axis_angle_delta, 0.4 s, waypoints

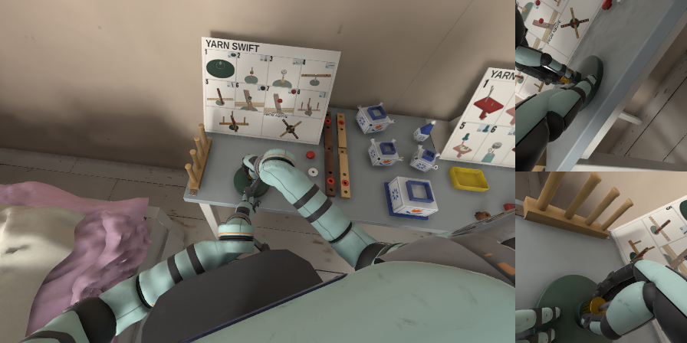R 431 -133 45, -1 1 -100, 98 19 0, 19, tips 14 23 104, 19 53 105, 4 56 105. L 323 -70 1, 9 11 -99, -86 50 -3, 25, tips 46 -87 63, 23 -121 81, 4 -130 85. Base. Camera 109 -15 671, 46 -20 -87, -33 -94 4

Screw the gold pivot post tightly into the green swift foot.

right position: 0.0 -0.1 -0.1; rotation: -0.01 0.01 -1.00 8.0; gripper: 2.2; thumb: 0.0 -0.1 0.0; index: 0.0 0.1 0.0; middle: 0.0 0.1 0.0
left position: 0.0 0.0 -0.4; rotation: 0.54 0.83 -0.13 1.6; gripper: 2.2; index: 0.0 0.0 0.1; middle: 0.2 0.6 0.6
base: 0.0 0.0 0.0
